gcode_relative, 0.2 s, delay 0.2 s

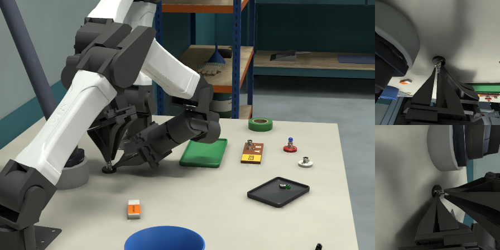R 88 73 15, -82 14 -55, -54 11 83, 0. L 71 72 35, 37 -18 -91, 40 92 -2, 10. Camera 569 -1094 517, -25 92 -31, 96 26 -1

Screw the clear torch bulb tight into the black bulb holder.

T1 G91 G1 X0.0 Y0.1 Z0.0
T2 G91 G1 X-0.1 Y-0.2 Z-0.1 A0.2 B0.2 C-24.4 S7.2
